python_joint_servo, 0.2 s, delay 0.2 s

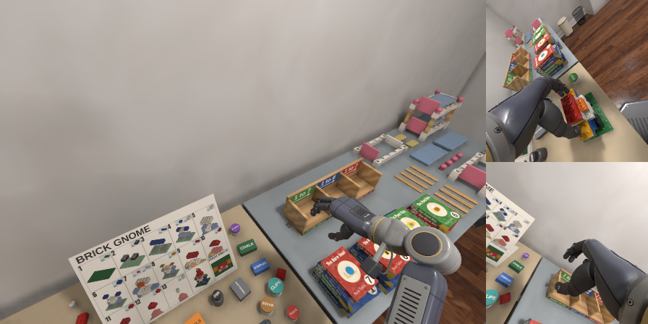R joints 27 4 14 116 53 -85 -52, 443 -280 331, 39 18 -90, 82 37 43, 54, tips 15 12 125, 24 81 126, 6 81 126, -10 40 66, -22 39 60. L joints -81 -10 19 100 8 -54 -8, 228 -97 125, 0 0 -100, -36 93 0, 77, tips 15 0 124, 24 -92 125, 6 -92 125, -10 -42 59, -22 -40 53. Torso joints 743. Base. Camera 116 -14 853, 75 -12 -65, -15 -99 0
right.servo_j([0.471, 0.075, 0.236, 2.022, 0.924, -1.478, -0.913])
right.gripper.move(0.054)
right.move_thumb(0.015, 0.012, 0.125)
right.move_index(0.024, 0.081, 0.126)
right.move_middle(0.006, 0.081, 0.126)
right.move_ring(-0.010, 0.040, 0.066)
right.move_little(-0.022, 0.039, 0.060)
left.servo_j([-1.413, -0.180, 0.330, 1.747, 0.144, -0.938, -0.147])
left.gripper.move(0.077)
left.move_thumb(0.015, 0.000, 0.124)
left.move_index(0.024, -0.092, 0.125)
left.move_middle(0.006, -0.092, 0.125)
left.move_ring(-0.010, -0.042, 0.059)
left.move_little(-0.022, -0.040, 0.053)
torso.move(0.743)
base.move(0.000, 0.000, 0.000)

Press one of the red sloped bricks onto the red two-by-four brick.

right.servo_j([0.370, -0.115, 0.134, 2.088, 0.653, -1.133, -0.684])
right.gripper.move(0.048)
right.move_thumb(0.015, 0.014, 0.125)
right.move_index(0.024, 0.078, 0.126)
right.move_middle(0.006, 0.078, 0.125)
right.move_ring(-0.010, 0.040, 0.065)
right.move_little(-0.021, 0.039, 0.060)
left.servo_j([-1.387, -0.199, 0.398, 1.912, 0.185, -1.092, -0.178])
left.gripper.move(0.075)
left.move_thumb(0.015, -0.002, 0.124)
left.move_index(0.024, -0.091, 0.125)
left.move_ring(-0.010, -0.041, 0.065)
left.move_little(-0.022, -0.040, 0.057)
